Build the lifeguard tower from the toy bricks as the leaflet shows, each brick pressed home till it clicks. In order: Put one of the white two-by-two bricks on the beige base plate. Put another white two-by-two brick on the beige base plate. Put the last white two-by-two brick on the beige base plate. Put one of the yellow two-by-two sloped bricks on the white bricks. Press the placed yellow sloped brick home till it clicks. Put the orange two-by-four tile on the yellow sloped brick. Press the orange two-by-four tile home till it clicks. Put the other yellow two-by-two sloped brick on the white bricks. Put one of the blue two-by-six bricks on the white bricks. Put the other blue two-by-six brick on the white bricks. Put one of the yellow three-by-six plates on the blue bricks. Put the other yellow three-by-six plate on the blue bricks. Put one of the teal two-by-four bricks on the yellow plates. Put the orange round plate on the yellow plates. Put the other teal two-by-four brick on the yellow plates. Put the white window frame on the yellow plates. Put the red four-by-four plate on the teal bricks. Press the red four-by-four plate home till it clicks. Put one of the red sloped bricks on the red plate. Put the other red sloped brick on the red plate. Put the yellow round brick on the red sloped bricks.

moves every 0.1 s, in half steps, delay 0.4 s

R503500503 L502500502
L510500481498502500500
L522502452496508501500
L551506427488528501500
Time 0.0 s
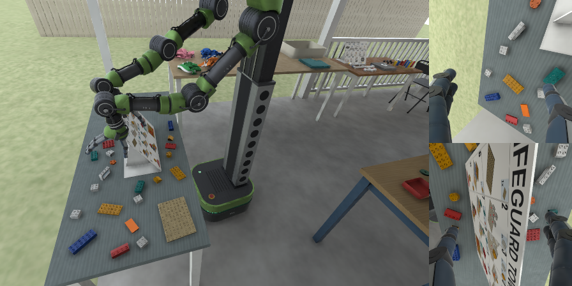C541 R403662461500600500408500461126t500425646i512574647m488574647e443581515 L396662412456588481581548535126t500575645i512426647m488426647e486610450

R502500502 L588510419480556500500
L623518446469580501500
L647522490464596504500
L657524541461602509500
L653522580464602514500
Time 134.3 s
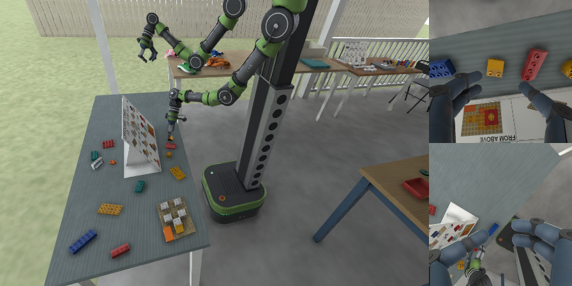C541 R402626590500600500553500585030t500476630i512523631m488523630e482616588 L445704508481598500501500400055t500537645i512464647m488464647e528621489

L501516506500504502500
hold
hold
hold
L502514500t500496500i500504500m500504500
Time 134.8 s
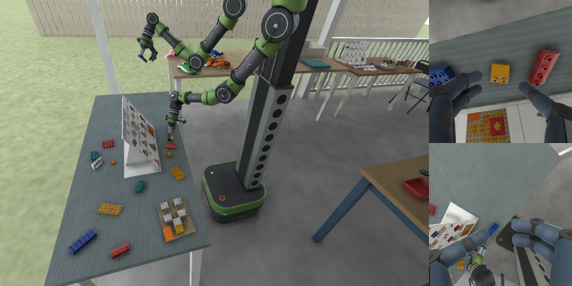C541 R402626590500600500553500585030t500476630i512523631m488523630e482616588 L444710511481598500496500400055t500537645i512464647m488464647e525620491

L502526498502500500500t500495500i500505500m500505500
L502534498t500495500i500505500m500505500
L502532498t500495500i500505500m500505500
L504526499t500495500i500506500m500506500
L502518500t500495500i500506500m500506500
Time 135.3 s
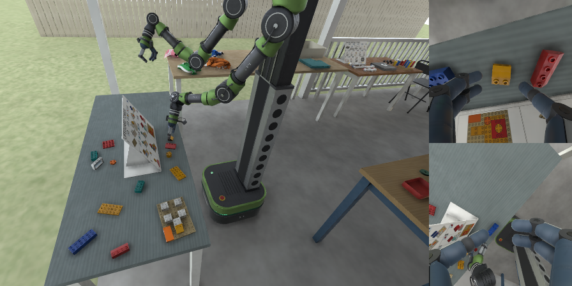C541 R402626590500600500553500585030t500476630i512523631m488523630e482616588 L444711511481598501495500400054t500536645i512465647m488465647e525619491

Lt500495500i500506500m500506500
Lt500495500i500506500m500506500
Lt500495500i500506500m500506500
Lt500495500i500506500m500506500
Lt500501500i500502500m500501500
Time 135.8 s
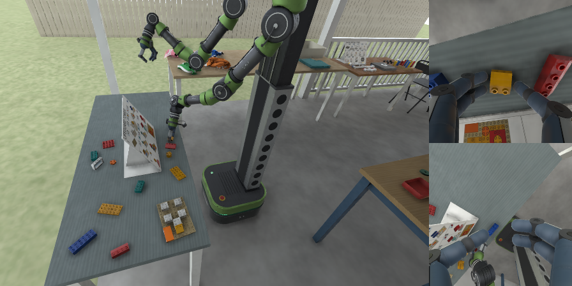C541 R402626590500600500553500585030t500476630i512523631m488523630e482616588 L444716511481598501495500400038t500528645i512473647m488473647e521617493

L503500497t500492498i500506498m500507498
L510484498498496500500t500484494i500512496m500513495
L520464498498488500500t500477491i500517494m500517493
L528460490500456500500t500479491
L534466478500422500500t500482493i500515495m500516495
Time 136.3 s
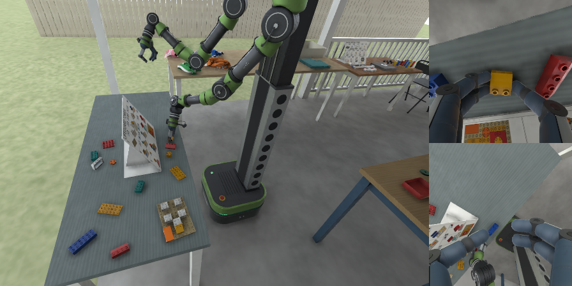C541 R402626590500600500553500585030t500476630i512523631m488523630e482616588 L444717511481598502495501400029t500524646i512478647m488478647e521617493

L534478462500394500500t500481492i500517494m500517494
L527482449500380498500t500480492m500518494
L524482435500374498500
L518478424502372498500
L506478417505374503500
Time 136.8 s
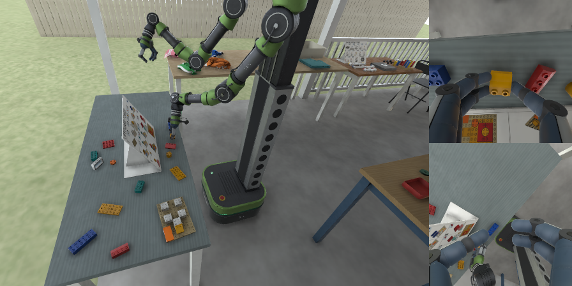C541 R402626590500600500553500585030t500476630i512523631m488523630e482616588 L448711509481598497520501402026t500522645i512479647m488479647e525619492

L491478412508374510500
L479478404510376516500
L473476399510374518500
L477474390510374516500
L484470383511374512500
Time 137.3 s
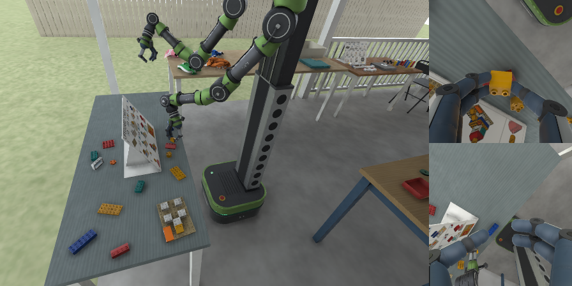C541 R402626590500600500553500585030t500476630i512523631m488523630e482616588 L451707496488598485586502449025t500521644i512479647m488479647e517616488

L493466377510374508500
L502460372511374504500
L514456370512374499500
L523450366511374495500
L535446363512374491500
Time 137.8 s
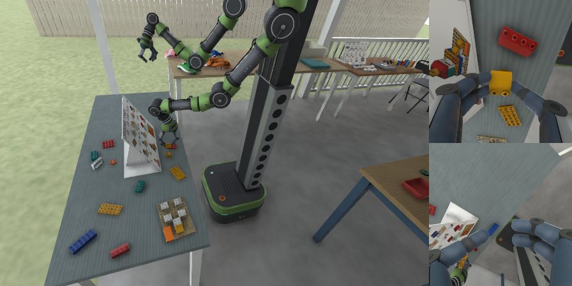C541 R402626590500600500553500585030t500476630i512523631m488523630e482616588 L447702476492598483594513531025t500521644i512479647m488479647e516617475

L545440361513376487500t500483494i500516495m500517494
L556434358515376482500t500487496i500513496m500514496
L565432358514376480500t500485495i500514495m500515495
L556434358511376485500t500482493i500516494m500517494
L544438359506374490500t500480492i500517494m500518493
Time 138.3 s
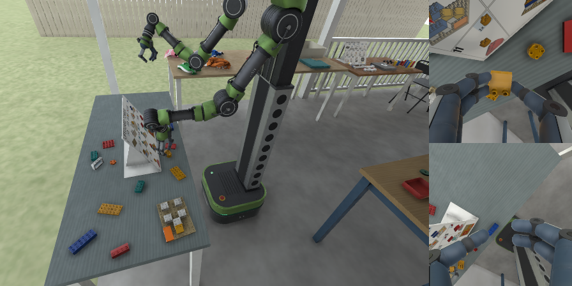C541 R402626590500600500553500585030t500476630i512523631m488523630e482616588 L450693450506599489539508592025t500521644i512479647m488479647e521620461

L534442359503374495500
L530444360502374498500
L530444360500374500500
L532444360500374500500
L538442358498372500500
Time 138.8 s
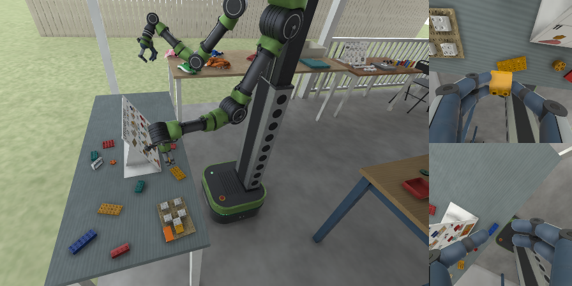C541 R402626590500600500553500585030t500476630i512523631m488523630e482616588 L460680423517598508457500590025t500522645i512479646m488479647e530622449

L542440357498372500500
L547440352498376500500
L551440351498384500500
L553446361498408500500
L549454378498436500500
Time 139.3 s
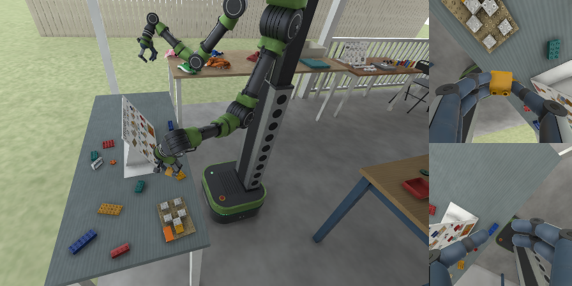C541 R402626590500600500553500585030t500476630i512523631m488523630e482616588 L465669396506598519404500527025t500522645i512479646m488479647e537623443

L537470416
hold
Lt500486496i500513496m500514496
Lm500513496
hold
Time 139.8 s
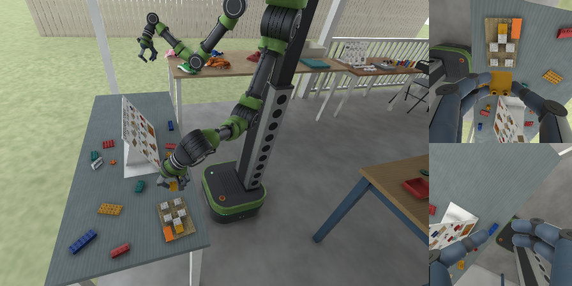C541 R402626590500600500553500585030t500476630i512523631m488523630e482616588 L474658369492598519407500463025t500522645i512479646m488479647e541621436

Li500512496
hold
hold
L500500502500498500500
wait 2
L502502502500500500500
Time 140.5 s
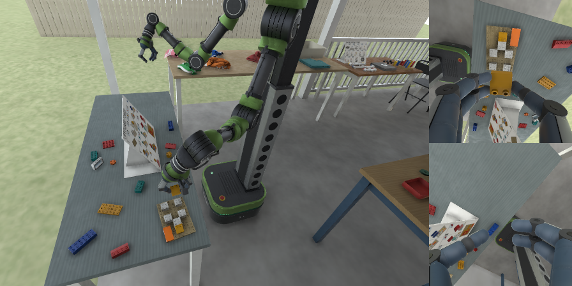C541 R402626590500600500553500585030t500476630i512523631m488523630e482616588 L475657365492598518409500459026t500522645i512479646m488479647e541620433

L502502502
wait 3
R502508502e500506500 L502508502e500506500
R502520502e500518500 L502518502e500518500
R502536502e500534500 L502534502e500534500
R502550500e500548500 L502550500e500546500
R502564500e504556499 L500564500e500554500
R502568500e504560499 L500568500e500558500
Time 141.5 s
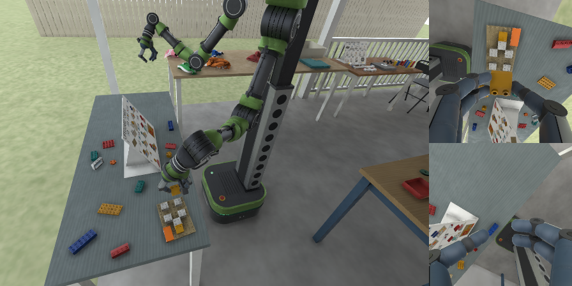C541 R402626590500600500553500585030t500476630i512523631m488523630e482617588 L475657365492598518409500459026t500522645i512479646m488479647e541620434

R502568502e504560499 L502568500e500560502
R502564502e502560500 L502564502e500560502
R502558502e500558500 L502560502e500558500
R502558502e500558500 L502558502e500558500
R502558500e498558500 L502558500e500558500
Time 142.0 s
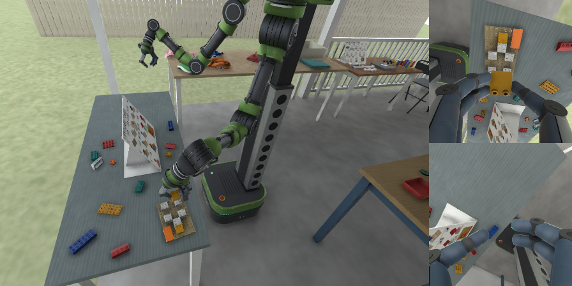C541 R402636590500600500553500585030t500476630i512523631m488523630e482625587 L475666365492598518409500459026t500522645i512479646m488479647e541629434

R502558500e498558500 L502558500e500558500
R502560500e500558500 L502560500e500558500
R500558502e498556500 L500558502e500558500
R500558502e498556500 L500556502e500558500
R500556502e498558500 L500556502e500558500
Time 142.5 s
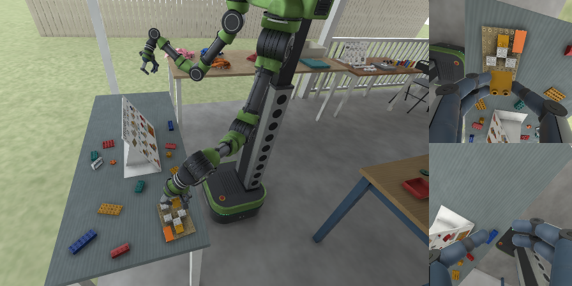C541 R402647590500600500553500585030t500476630i512523631m488523630e483637587 L475678365492598518409500459026t500522645i512479646m488479647e541640434

R502556502e498558500 L502556500e500558500
R502552500e496556501 L502552500e500558498
R502542500e494550501 L502542500e500552498
R502526500
hold
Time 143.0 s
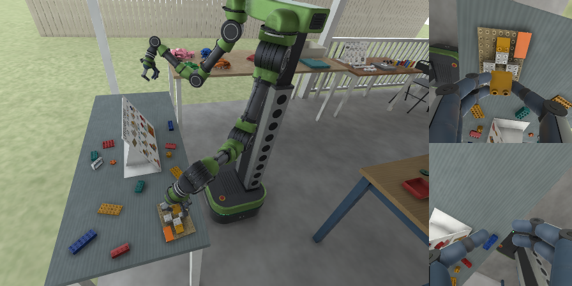C541 R402659590500600500553500585030t500476630i512523631m488523630e483648587 L475689365492598518409500459026t500522645i512479646m488479647e541651434

hold
R502504502 L502504502
hold
hold
hold
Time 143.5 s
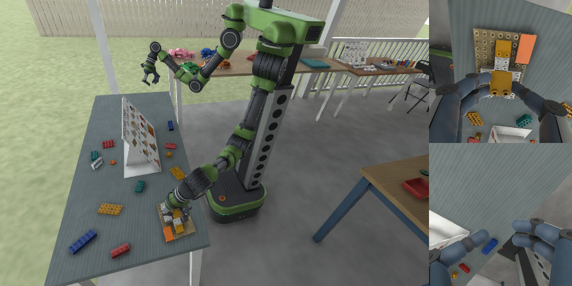C541 R402666590500600500553500585030t500476630i512523631m488523630e482656588 L475696365492598518409500459026t500522645i512479646m488479647e541660433

L502522502
L504544501
L504558501
L502558502
L502540502498500500500
hold
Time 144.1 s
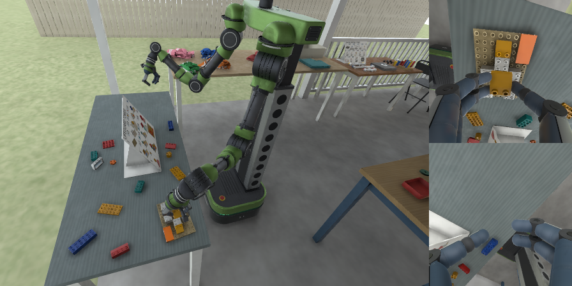C541 R402666590500600500553500585030t500476630i512523631m488523630e482656588 L475697365492598518409500459026t500522645i512479646m488479647e541660434

hold
hold
hold
hold
L498508500500502498500
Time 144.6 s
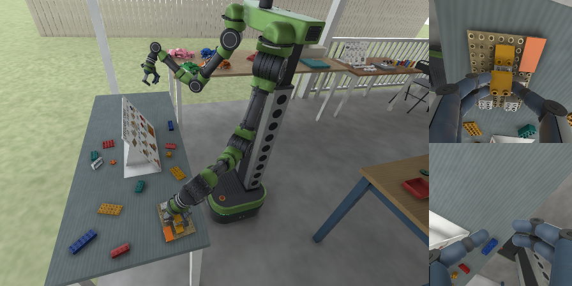C541 R402666590500600500553500585030t500476630i512523631m488523630e482656588 L475706365492598518409500459026t500522645i512479646m488479647e542661435

L496514499501504496500
L496516499
L498516498
L500512500
L500510502
L500508502
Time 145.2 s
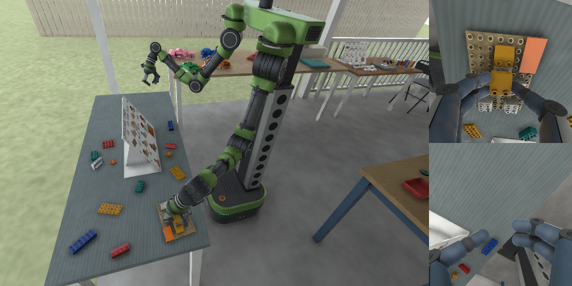C541 R402666590500600500553500585030t500476630i512523631m488523630e482656588 L475707365494598517408501460026t500522645i512479646m488479647e542661435

L500508502
L502510502
L502514502
L502520502t500485495i500513496m500514495
L502524502t500483493i500514495m500516494
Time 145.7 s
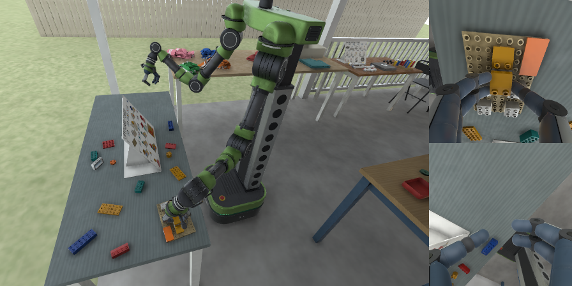C541 R402666590500600500553500585030t500476630i512523631m488523630e482656588 L475709365494598518408502460026t500522645i512479646m488479647e541660434

L500526502t500480493i500516495m500517494
L500524502500500500500t500480492i500517494m500518493
L503524503m500518494
Lt500480492
L502516502
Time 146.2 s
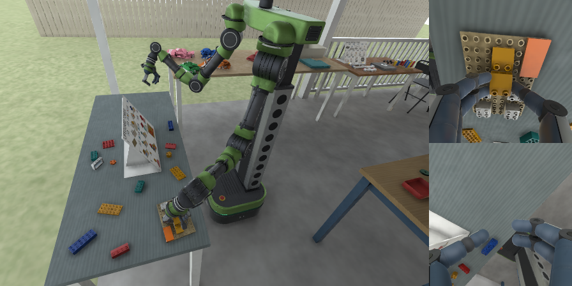C541 R402666590500600500553500585030t500476630i512523631m488523630e482656588 L475711365494598518408502460025t500522645i512479646m488479646e541660434

L502510502
L502506502
L502502502
hold
hold
hold
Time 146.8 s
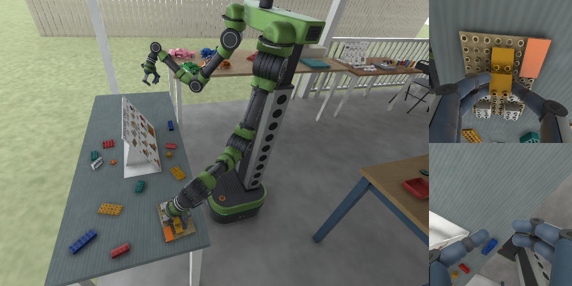C541 R402666590500600500553500585030t500476630i512523631m488523630e482656588 L475711365494598517408501460025t500521644i512479646m488479646e541660434

L502502502t500485495i500513496m500514496
L502498502t500495499i500504499m500505499
L502494502t500501500i500499500m500499500
L503486505t500502500i500498500m500498500
L510468524t500502500i500497500m500497500
L518450553500504500500t500503500i500496500m500496500
L527446594500518500500t500512500i500489500m500488500
L533450630500538500500i500489500
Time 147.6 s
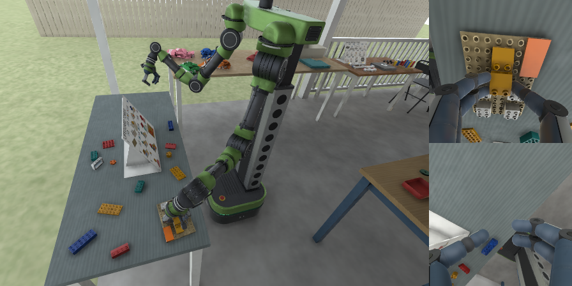C541 R402666590500600500553500585030t500476630i512523631m488523630e482656588 L475711365494598518408502460028t500523645i512478646m488478647e541661435

L535462656498566500500m500492500
L531470667498590498500
L523480669498608498500t500502501
L514484665498618500500
L502490657497622503500
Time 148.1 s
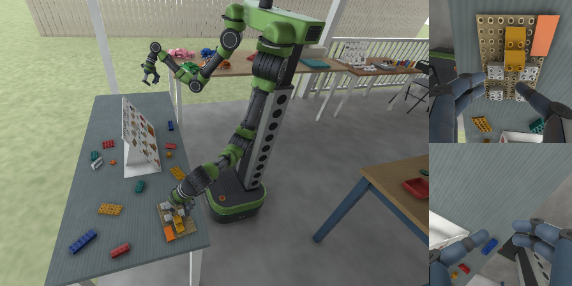C541 R402666590500600500553500585030t500476630i512523631m488523630e482656588 L478702377495598517406501467048t500533645i512468646m488468647e545664442

L487492651495624507500
L457494645491618516500
L425494642487612525500
L404496640485604532500
L395498642483600535500
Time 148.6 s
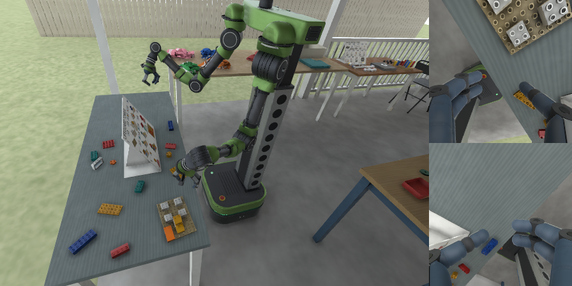C541 R402666590500600500553500585030t500476630i512523631m488523630e482656588 L482698408506599513406502533056t500537646i512464646m488465647e551669455

L395500646483596535500
L400500649481596535500
L403502651479596535500
L405502652477596536500
L407502654473598537500
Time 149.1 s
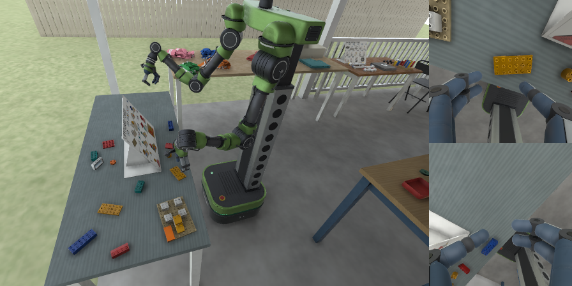C541 R402666590500600500553500585030t500476630i512523631m488523630e482656588 L469696435497600501453498588056t500537646i512464646m488465647e549669461

L409504654469602538500
L414504646464604539500
L418504639458606540500
L428502627453608539500
L436502615449608538500
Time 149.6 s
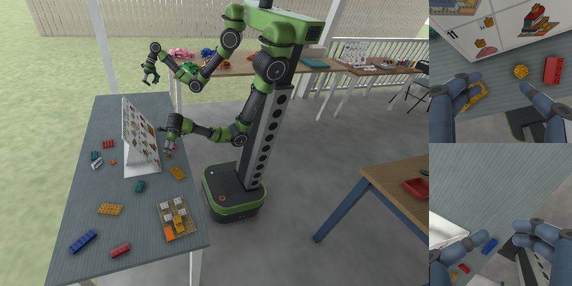C541 R402666590500600500553500585030t500476630i512523631m488523630e482656588 L450696464473596495514509599056t500537646i512464646m488465647e542668466

L445500602446608535500
L453500592443606529500
L463500584442606523500
L474502577440606517500
L486502575439608510500
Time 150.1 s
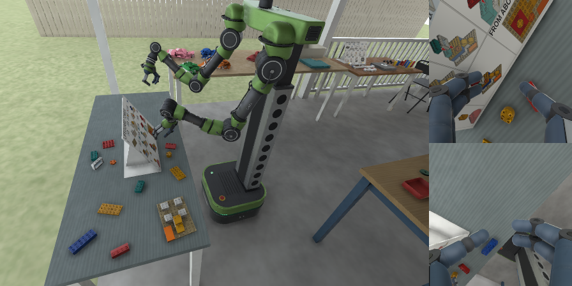C541 R402666590500600500553500585030t500476630i512523631m488523630e482656588 L433697490447585498567544560056t500537646i512464646m488465647e534666473

L495504571435606504500
L507506570436606498500
L517510568434606490500
L529510567437606483500
L541510565437604475500
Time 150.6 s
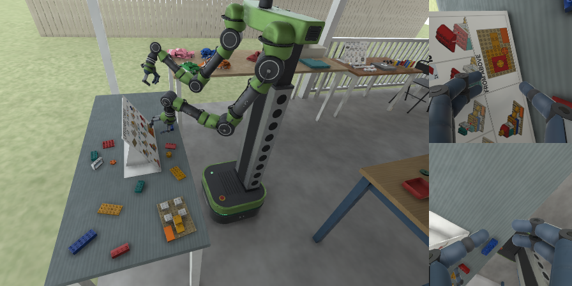C541 R402666590500600500553500585030t500476630i512523631m488523630e482656588 L425697507436576510575564484056t500537646i512464646m488465647e528663481

L553510564440604468500
L567512561442602462500
L578512556449602454500
L583514549454602451500
L568514548462606457500
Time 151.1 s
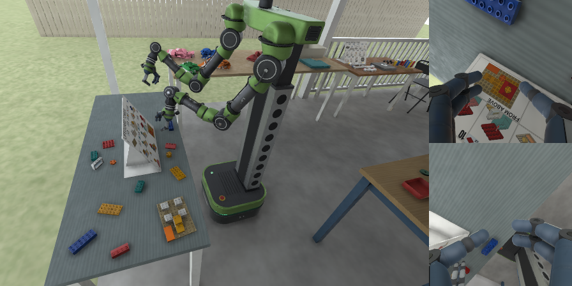C541 R402666590500600500553500585030t500476630i512523631m488523630e482656588 L429698520452586517540539417056t500537646i512464646m488465647e525660489

L543512548472612467500
L514512552481618480500
L491514553487620489500
L475518555493622495500
L468524550496618499500
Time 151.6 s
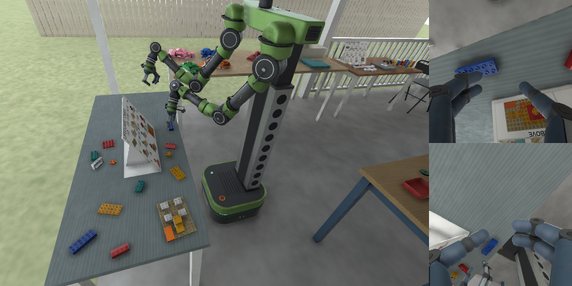C541 R402666590500600500553500585030t500476630i512523631m488523630e482656588 L443701531487599506479503402056t500537646i512464646m488465647e525657497

L468538542498594500500
L472548531500566502500
L482542518
L492526508502516502500
L498512502
